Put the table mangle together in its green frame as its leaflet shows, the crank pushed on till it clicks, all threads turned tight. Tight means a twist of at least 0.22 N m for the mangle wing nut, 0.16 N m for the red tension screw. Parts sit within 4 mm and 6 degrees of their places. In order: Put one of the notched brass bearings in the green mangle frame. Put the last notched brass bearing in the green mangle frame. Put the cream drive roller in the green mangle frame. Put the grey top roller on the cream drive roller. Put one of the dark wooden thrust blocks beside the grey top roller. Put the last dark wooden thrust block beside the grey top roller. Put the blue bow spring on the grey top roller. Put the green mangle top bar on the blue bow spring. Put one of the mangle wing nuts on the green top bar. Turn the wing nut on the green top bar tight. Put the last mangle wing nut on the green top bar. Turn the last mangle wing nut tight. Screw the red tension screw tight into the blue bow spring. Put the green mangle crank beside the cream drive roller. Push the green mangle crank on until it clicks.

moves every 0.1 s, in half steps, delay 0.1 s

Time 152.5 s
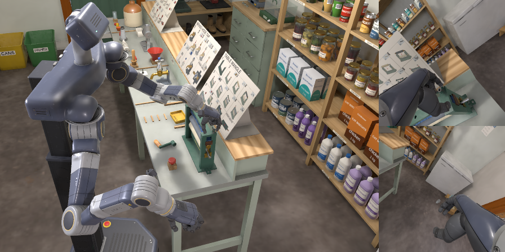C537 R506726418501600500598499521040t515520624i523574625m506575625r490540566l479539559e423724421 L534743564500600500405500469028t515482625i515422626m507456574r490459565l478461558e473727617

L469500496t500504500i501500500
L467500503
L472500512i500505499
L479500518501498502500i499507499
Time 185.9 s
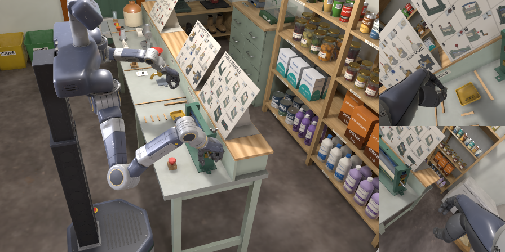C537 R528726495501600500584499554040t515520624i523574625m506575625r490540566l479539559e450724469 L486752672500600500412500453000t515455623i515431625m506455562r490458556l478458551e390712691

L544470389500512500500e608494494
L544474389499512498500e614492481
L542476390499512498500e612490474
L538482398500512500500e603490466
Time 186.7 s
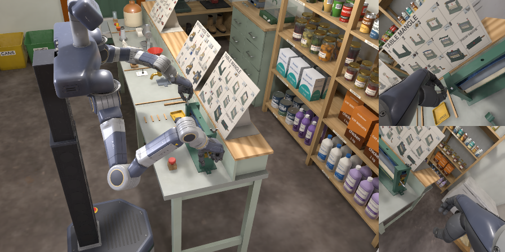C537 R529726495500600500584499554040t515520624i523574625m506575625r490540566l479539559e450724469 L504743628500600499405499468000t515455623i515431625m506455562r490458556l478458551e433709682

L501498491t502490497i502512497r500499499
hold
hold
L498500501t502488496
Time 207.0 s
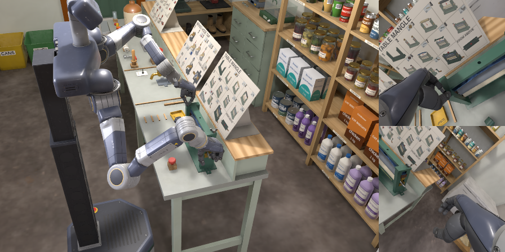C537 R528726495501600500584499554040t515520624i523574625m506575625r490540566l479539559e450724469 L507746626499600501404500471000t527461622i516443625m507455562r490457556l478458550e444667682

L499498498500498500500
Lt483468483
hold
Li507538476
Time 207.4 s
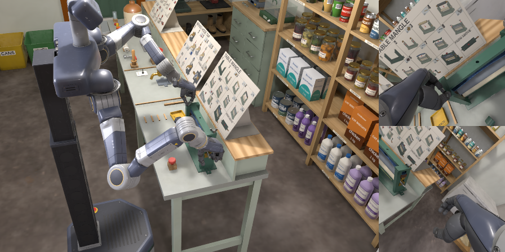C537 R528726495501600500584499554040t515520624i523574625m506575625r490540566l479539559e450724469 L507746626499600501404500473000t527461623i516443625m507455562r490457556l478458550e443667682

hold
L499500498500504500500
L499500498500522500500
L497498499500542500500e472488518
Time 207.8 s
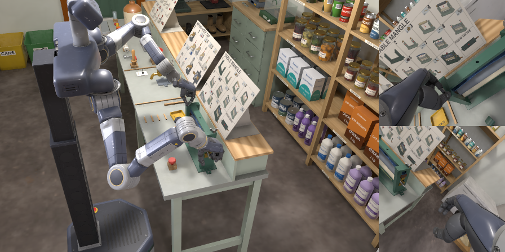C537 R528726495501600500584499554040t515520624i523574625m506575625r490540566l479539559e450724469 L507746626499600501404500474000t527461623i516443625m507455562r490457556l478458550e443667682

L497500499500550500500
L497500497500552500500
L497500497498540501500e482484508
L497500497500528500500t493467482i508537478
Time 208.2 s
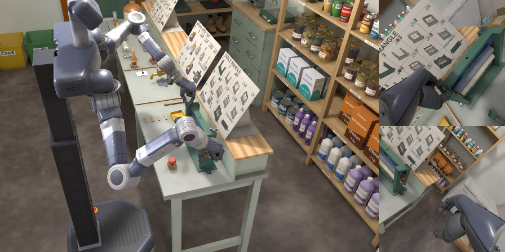C537 R529726495500600500584499554040t515520624i523574625m506575625r490540566l479539559e450724469 L508746627500600501400499506000t529460622i516443625m507455562r490457556l478458550e437665686

L496500495500522500500
L495500493500520500500
L491502493500520500500t489482490i508535479
L482500491499522503500t492499500
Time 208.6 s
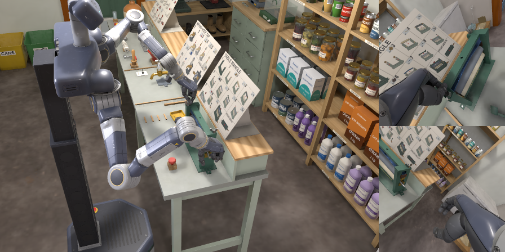C537 R529726495500600500584500554040t515520624i523574625m506575625r490540566l479539559e450724469 L509746627500600501402500522000t528434609i517451623m507455562r490457556l478458550e435663687

L478498491501532502500t492500501i506528482
L478500491501544502500
L480502490499532503500
Li506525483
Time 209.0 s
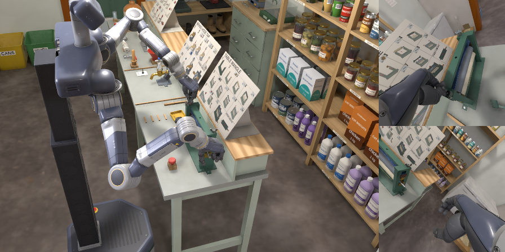C537 R529726495501600500584499554040t515520624i523574625m506575625r490540566l479539559e450724469 L509745628501600502410500544000t530434609i518455621m507455562r490457556l478458550e433661688

Lt490498500
L497498497500500500500
L497498497
hold
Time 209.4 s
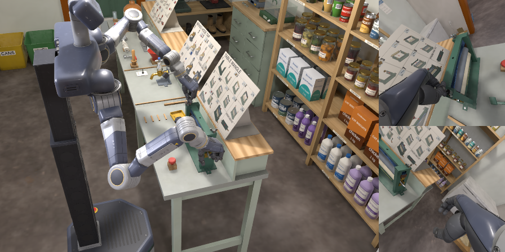C537 R529726495500600500584500554040t515520624i523574625m506575625r490540566l479539559e450724469 L509745628501600501413500548000t530434609i518456621m507455562r490457556l478458550e432662688

Li505523484
hold
Lt490499501i505522484
L497498499500500500500t489505506i502516490m500499498r500499498l500499499
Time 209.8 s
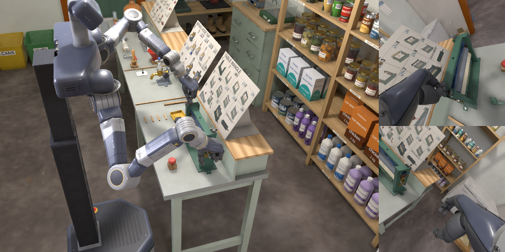C537 R528726495500600500584499554040t515520624i523574625m506575625r490540566l479539559e450724469 L509745628502600502413501549000t530434609i518457620m507455562r490457556l478458550e432663688

Lt488512510i500508495m500499497l500499498
Lt488518513i498500499r500499498
L495500498t486524514i495493501m500499498r499499498l500499498
Lt484524513i493491502m500501502r500500501l500501501
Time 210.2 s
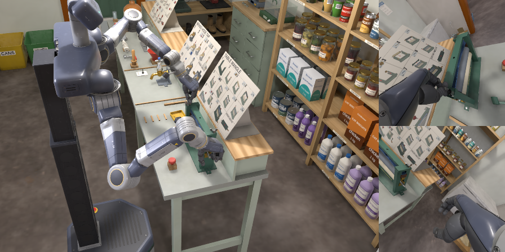C537 R528726495501600500584499554040t515520624i523574625m506575625r490540566l479539559e450724469 L510745628502600502413501549000t534438613i520456620m507454560r490456554l478457549e432663689

Lt488522511i496492502m500502505r500501503l501502503
Li495492502m500502506r500502505l501502505
Lt491519508m500501505l501502504
Lt493517505i495490502m500501503r500502502l501501503
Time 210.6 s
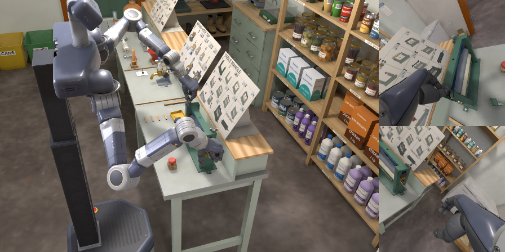C537 R528726495501600500584499554040t515520624i523574625m506575625r490540566l479539559e450724469 L509744627502600501413501549000t530448622i518454620m507456564r490457557l478459551e432663689

Lt493524505i494483503m500501505r500501504l501501504
Lt490525505i493476503m500500505r500501504l500501503
Lt493529506i492474504
Lt493530507i492470506m499500502r500500502l500500502
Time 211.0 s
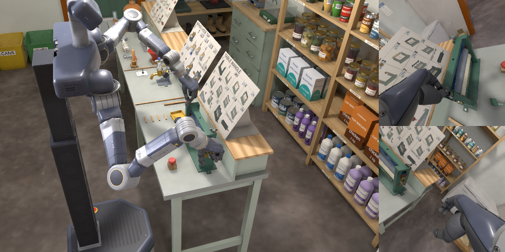C537 R528726495501600500584499554040t515520624i523574625m506575625r490540566l479539559e450724469 L509744627502600501413502549000t530449621i518453617m507457570r490459562l479460556e432663689

Lt492531506i492467507m499500502r500500502
Lt490533504i492465506m500500502r500500502
Lt487537503i491460506m500500502r500500502l500500502
Lt485539503i491457506m500500502r500500502
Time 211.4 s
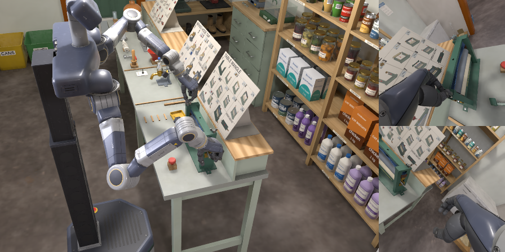C537 R528726495501600500584499554040t515520624i523574625m506575625r490540566l479539559e450724469 L509744627502600501413501549000t528455622i518449618m506456573r490459564l478460558e432663689

Lt483538503i491455506
Lt481538504i491453506l501500501
Lt480539504i492451505
Lt478540504i492449504
Lt476541504i492447504
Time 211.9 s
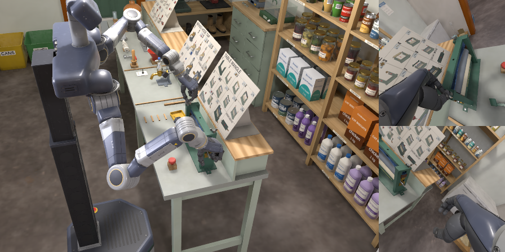C537 R528726495501600500584499554040t515520624i523574625m506575625r490540566l479539559e450724469 L509743627502600501412502548000t526457619i518450618m506456574r490459566l479461560e432662689

Lt474542503i492445503
Lt473543502
R501500502 Lt487526500
Lt511491502
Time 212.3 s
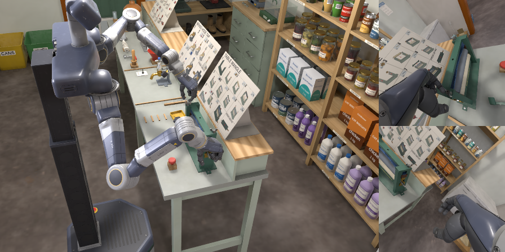C537 R528725495501600500584499554040t515520624i523574625m506575625r490540566l479539559e450724469 L507743628502600501413501549027t503492624i517444621m506456575r490459566l479461560e432662689

Lt517481503i494453500
Lt513483501
Lt506490500
Lt501495499
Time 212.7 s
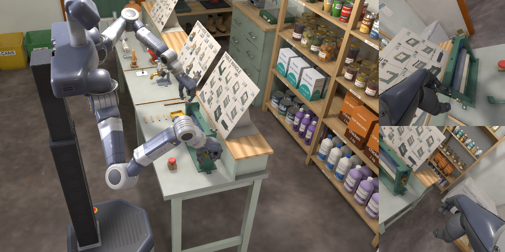C537 R527725495501600500584499554040t515520624i523574625m506575625r490540566l479539559e450724470 L506743628503600501413502549018t515481626i516440621m506456575r490459566l479461560e431662689

hold
L517508494
L511500488
L509492482501498502500i495455499
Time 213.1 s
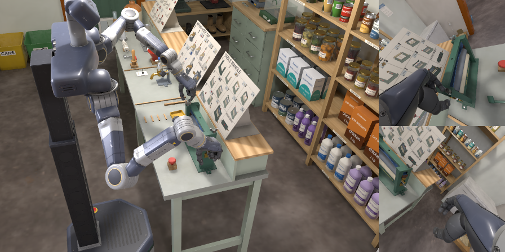C537 R527725495501600500584499554040t515520624i523574625m506575625r490540566l479539559e450724469 L506743628502600501413501549014t516476625i516439622m506456575r490459566l479461560e431662689

L509486478
L508488480
Li499504500
Li500528502
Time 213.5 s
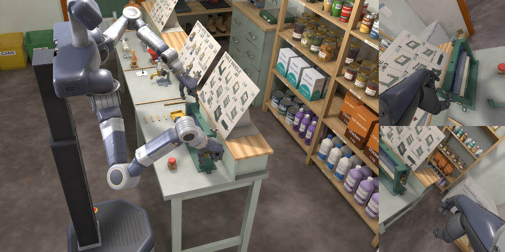C537 R529726495500600500585500553040t515520624i523574625m506575625r490540566l479539559e450724469 L508740625502600501413501549035t516476625i511397622m506456575r490459566l479461560e432660688

Li501529502
L492498503i501518500
Li500508500
hold
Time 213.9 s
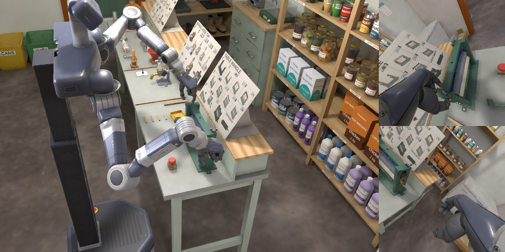C537 R528725495501600500584499554040t515520624i523574625m506575625r490540566l479539559e450724469 L507740625502600502413501549021t516476625i514425625m506456574r490459566l479461560e432659688

hold
hold
Le494540513
Le488574521
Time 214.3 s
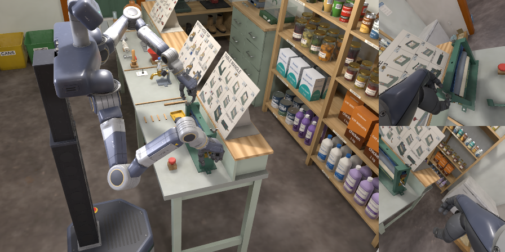C537 R529726495500600500584499554040t515520624i523574625m506575625r490540566l479539559e450724469 L507740625501600502413500548019t516476625i514428625m506457574r490459566l479461560e432660688

Le486588520
Le489588512
Le492588503
Le492590496
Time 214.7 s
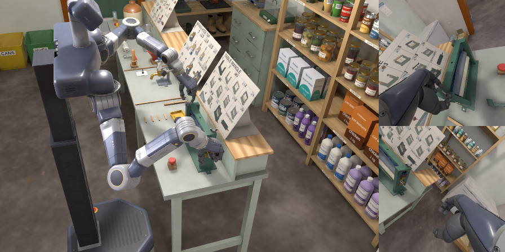C537 R528726495501600500584499554040t515520624i523574625m506575625r490540566l479539559e450724469 L507740625501600501413500548019t516476625i514428625m506457574r490459566l479461560e429677692

Le494586489
Le495584485
L498498501e497582478
Le498582471
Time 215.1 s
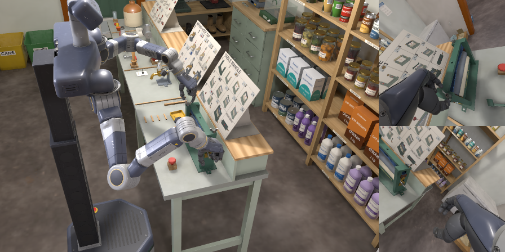C537 R528726495501600500584499554040t515520624i523574625m506575625r490540566l479539559e450724469 L507740625501600501413500548019t516476625i514428625m506457574r490459566l479461560e427696690

Le498578465
Le501574460
R495500504500498500500t500495500i500504500m500504500 L497496503e501564461
R485506524500486500500i500505500m500505500 L490482514500496500500e498532482
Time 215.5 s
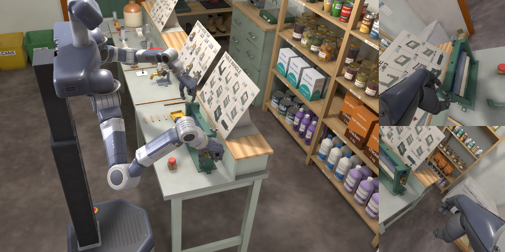C537 R528726495501600500584499554040t515520624i523574625m506575625r490540566l479539559e450724469 L507740625501600501412500548019t516476625i514428625m506457574r490459566l479461560e426714683

R472510548500470500500t500495500 L481466530500492500500
R458520574500458500500t500498500 L467458556500488500500
R446532595500448500500 L452460580500484500500
R441540603500446500500e493530528 L444466596498482501500
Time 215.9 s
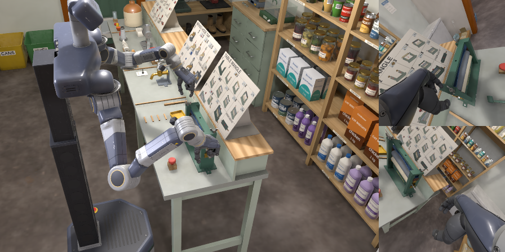C537 R523729504500600500572500569050t515515624i523579625m506579626r490540566l479539559e450727472 L503734631501600501410500543019t516476625i514428625m506457574r490459566l479461560e422717683

R441546603500448500500e491530529 L442472601498480501500
R442554601500452500500e491532535 L440476601500480500500
R444560596500454500500 L441480599501482502500
R447566591500456500500 L441482599499484503500e432496507
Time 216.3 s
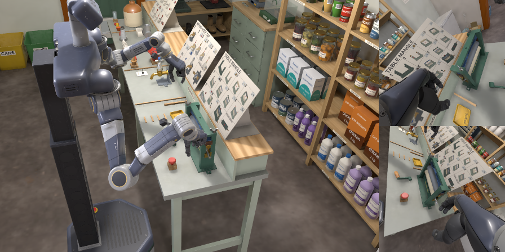C537 R511739527501600500539500592050t515514624i523579625m506580625r490540566l479539559e447734479 L491728653502600501404501529019t516476625i514428625m506457574r490459566l479461560e406718687

R450572587501456502500 L442486601499482503500e434496504
R451578585501458502500 L443490603501482502500e438500498
R454582580500460500500 L442494601500482500500e443500495
R456588575502460499500 L441498599500482500500e446500491
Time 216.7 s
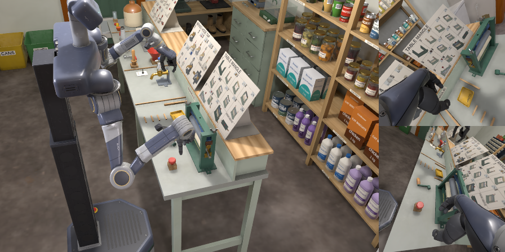C537 R500755547500600500507500600050t515514624i523579625m506580625r490540566l479539559e444741488 L479725676500600500401500516019t516476625i514428625m506457574r490459566l479461560e391718687

R460592567502462499500 L443500596501480502500e452500491
R466586554500468500500 L449504586501482502500e466498493
R475576543500472500500 L459504570501484502500e475498494
R483556529502480499500 L471504550500488500500e483498495
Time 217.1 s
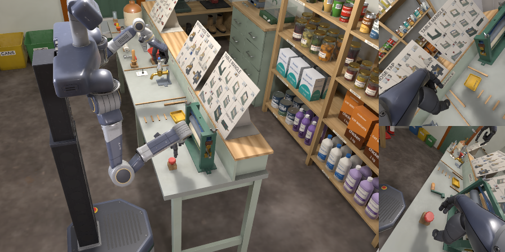C537 R491775562500600500478500598050t515514624i523579625m506580625r490540566l479539559e442746495 L467725697500600500400500502019t516476625i514428625m506457574r490459566l479461560e380718685

R488538519502488499500 L480502533500492500500
R492518507500494500500 L488500515
hold
hold
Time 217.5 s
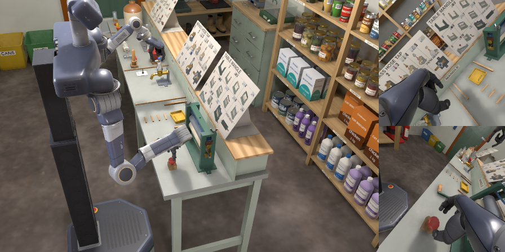C537 R489784568500600500467500595050t515514624i523579625m506580625r490540566l479539559e442746497 L462726706500600499400500496019t516476625i514428625m506457574r490459566l479461560e377718685

hold
R499500498
hold
L500498494
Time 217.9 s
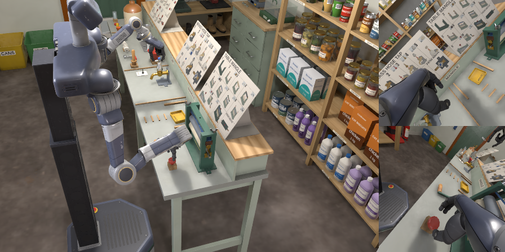C537 R489784567500600500467500595050t515514624i523579625m506580625r490540566l479539559e442746497 L462726706500600499400500496019t516476625i514428625m506457574r490459566l479461560e377718685

hold
hold
hold
R499510496502506499500
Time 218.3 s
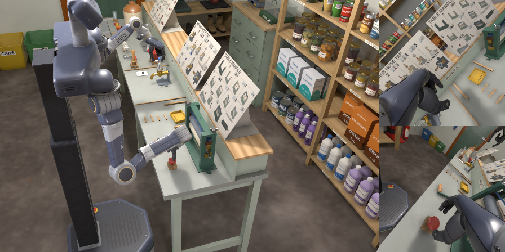C537 R489784567500600500468500595050t515514624i523579625m506580625r490540566l479539559e442746497 L462726705500600499400500496019t516476625i514428625m506457574r490459566l479461560e377718685

R500520494502512499500
R500526494500510500500
R499530496500506500500
R499528498
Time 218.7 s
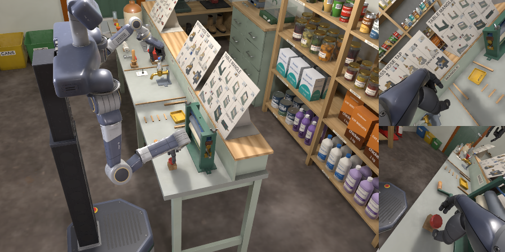C537 R489789567500600500474500596050t515514624i523579625m506580625r490540566l479539559e438748499 L462726705500600499400500496019t516476625i514428625m506457574r490459566l479461560e377718685

R499520498
R497510499
hold
hold
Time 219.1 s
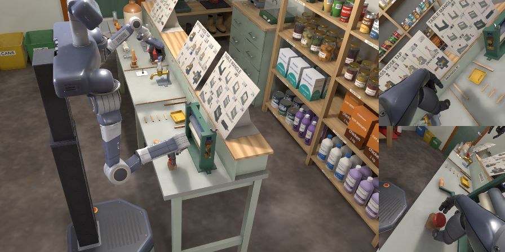C537 R489793567500600500474500597050t515514624i523579625m506580625r490540566l479539559e436748500 L462726705500600499400500496019t516476625i514428625m506457574r490459566l479461560e377718685

Rt500505500i500496500m500496500
Rt500512500i500488500m500488500
Rm500488500
Rt500504499i500499500m500498499r500500499
Rt501509498i500498499m500498498r500500498l500500498
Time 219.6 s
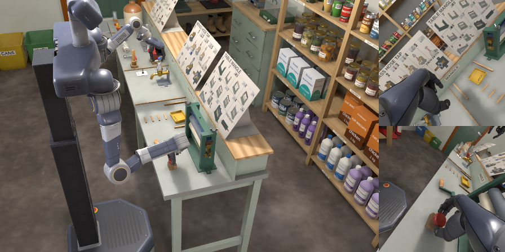C537 R489793567500600500474500597033t515522625i524570625m506570626r490540566l479539559e436748500 L462726705500600499400500496019t516476625i514428625m506457574r490459566l479461560e377718685

Rt501516496i499495498m500495497r500500497
Ri499493499m500492498r500500497l501500497
Rt501515497i499492499m500491498r500500497
Rr500500497l501500498
Rr500500497l500500498
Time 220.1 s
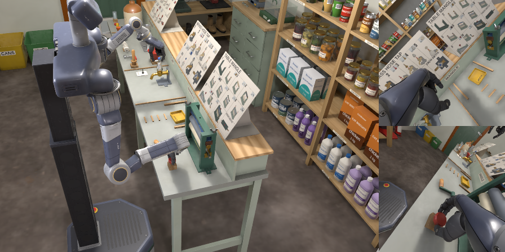C537 R489793567500600500474500597031t515525624i523570625m506571625r490540562l479539556e436748500 L462726705500600499400500496019t516476625i514428625m506457574r490459566l479461560e377718685

Rr500500497l500500498
R499496498
R499474498r500501497l500501498
R499448498
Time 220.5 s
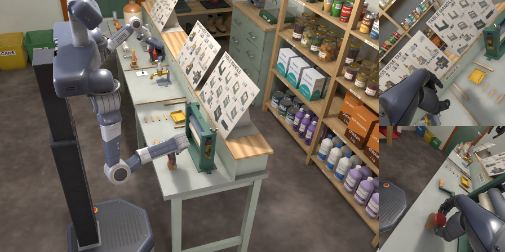C537 R489792567500600500474500597031t515525624i523570625m506571625r490540559l479540554e436748500 L462726705500600499400500496019t516476625i514428625m506457574r490459566l479461560e377718685

R501432502
R508424506r500501499l500501498
R520414514e573474479
R530402525500498500500e599462480
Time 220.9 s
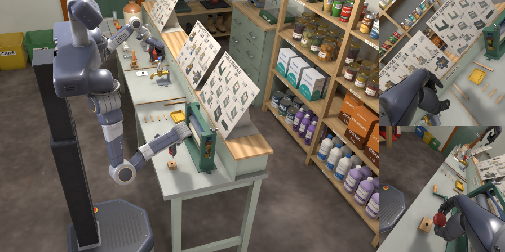C537 R491777568500600500474500597031t515525624i523570625m506571625r490541557l478541552e442746498 L462726705500600499400500496019t516476625i514428625m506457574r490459566l479461560e377718685

R540398535r499501499e612452493
R546400541
R549404544500498500500
R553408549r500502499
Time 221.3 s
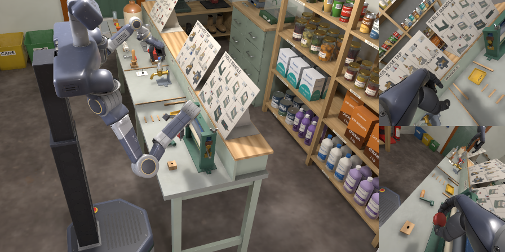C537 R500754576500600500473500596031t515525624i523570625m506571625r490542556l478541551e466736496 L462726705500600499400500496019t516476625i514428625m506457574r490459566l479461560e377718685

R560416555502498499500
R565426558502498499500
R564448556502498499500e564436550
R556470550501498497500
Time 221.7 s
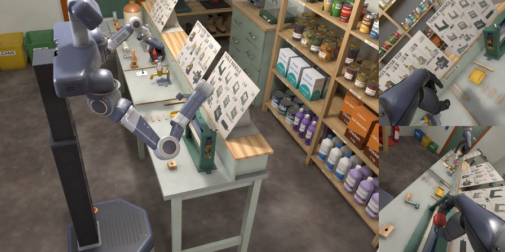C537 R514737589500600500471500596031t515525624i523570625m506571625r490543556l478541551e486721506 L462726705500600499400500496019t516476625i514428625m506457574r490459566l479461560e377718685

R543488538
R529500524
R514504510
hold
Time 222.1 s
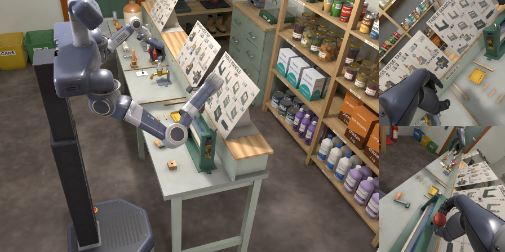C537 R523735597500600500470500596031t515525624i523570625m506571625r490543556l478541551e493713514 L462726705500600499400500496019t516476625i514428625m506457574r490459566l479461560e377718685

hold
hold
R499500496500498500500
hold
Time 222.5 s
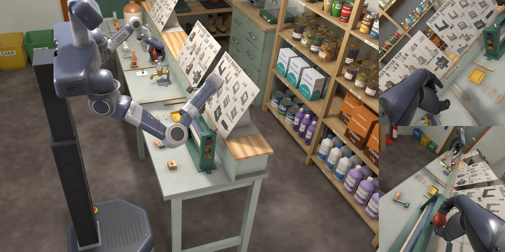C537 R523735597501600500470500596031t515525624i523570625m506571625r490543556l478541551e493713515 L462726705500600499400500496019t516476625i514428625m506457574r490459566l479461560e377718685

R499504496
R495508493
L499498496
R499500496
